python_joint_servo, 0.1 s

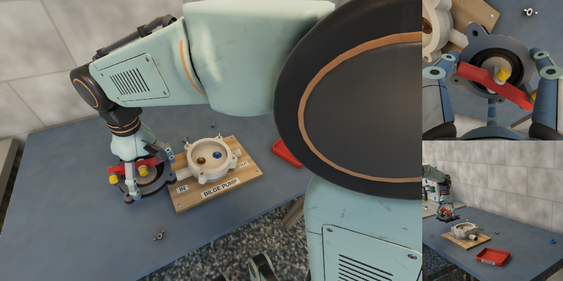R joints -31 7 97 -7 66 -58, 387 219 131, 1 -1 -100, -3 100 -1, 133, tips 0 -70 148, 67 37 147, -67 37 147. Torso joints 156. Base. Camera 55 178 546, 62 -28 -73, -41 -91 0
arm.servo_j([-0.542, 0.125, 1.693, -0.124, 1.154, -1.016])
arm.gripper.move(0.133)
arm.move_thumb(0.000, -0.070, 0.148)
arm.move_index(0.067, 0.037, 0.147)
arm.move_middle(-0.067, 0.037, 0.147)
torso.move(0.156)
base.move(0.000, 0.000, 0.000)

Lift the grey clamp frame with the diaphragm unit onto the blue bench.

arm.servo_j([-0.614, 0.206, 1.676, -0.131, 1.090, -0.936])
arm.gripper.move(0.119)
arm.move_thumb(0.000, -0.057, 0.150)
arm.move_index(0.042, 0.026, 0.151)
arm.move_middle(-0.043, 0.027, 0.151)
